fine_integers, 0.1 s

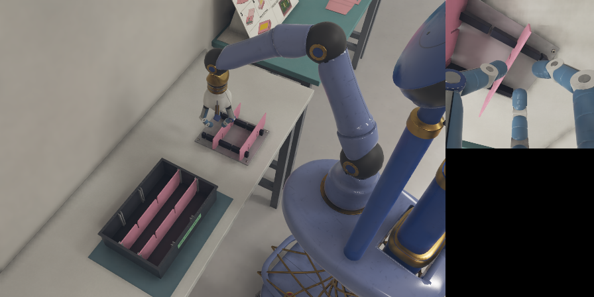R 508 92 121, 1 0 -100, 97 24 1, 32, tips 0 -24 146, 20 12 146, -21 12 146. Camera -152 764 1197, 42 -44 -79, -72 -69 0
50834,9180,12136,19368,24625,125,3156,0,-2396,14640,2041,1196,14649,-2052,1190,14643

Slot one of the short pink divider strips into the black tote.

51507,4717,10911,19389,24655,112,3148,0,-2405,14639,2035,1180,14658,-2014,1172,14630
